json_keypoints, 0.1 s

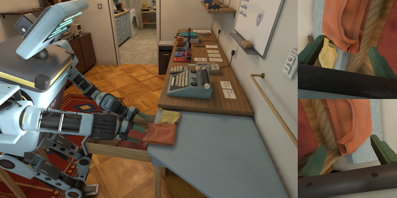R 510 -32 764, 90 -8 -42, 41 -10 90, 85. L 537 72 763, 83 -36 -42, -42 10 -90, 86. Base. Camera 546 -725 1459, 3 84 -55, 100 -5 -4
{"right": {"points": [402.0, -22.5, 814.1, 488.8, -26.1, 716.1, 532.1, -37.0, 810.9]}, "left": {"points": [437.2, 115.1, 813.5, 514.8, 77.1, 714.8, 558.8, 66.0, 810.4]}, "base": [0.0, 0.0, 0.000]}

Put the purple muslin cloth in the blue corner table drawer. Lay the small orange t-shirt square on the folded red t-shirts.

{"right": {"points": [416.1, -26.3, 807.3, 502.8, -30.1, 709.2, 546.2, -40.9, 803.9]}, "left": {"points": [451.2, 111.2, 806.4, 528.8, 73.1, 707.8, 572.8, 62.1, 803.3]}, "base": [0.2, 0.0, 0.000]}
